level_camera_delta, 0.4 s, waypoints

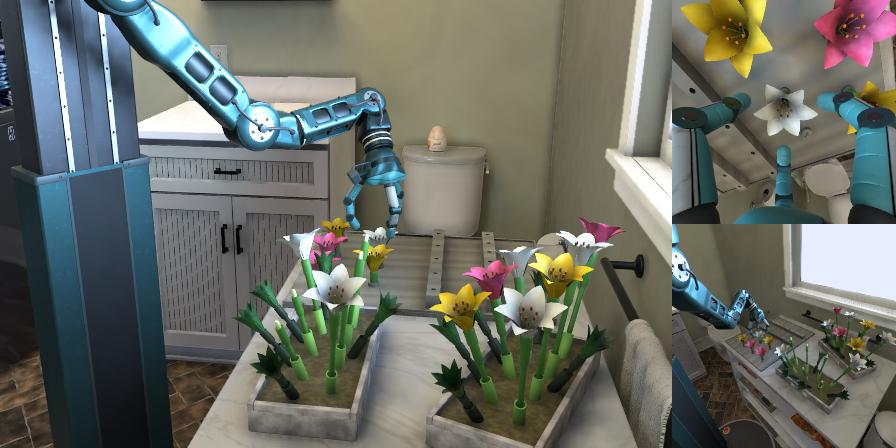R 89 479 1431, 0 100 0, -38 0 93, 82, tips 0 -49 153, 43 25 153, -43 25 153. Base. Camera 585, 0 32 95, 100 0 0

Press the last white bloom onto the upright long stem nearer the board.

R499550501500500500492t500506500i496497500m505497500 B500500500
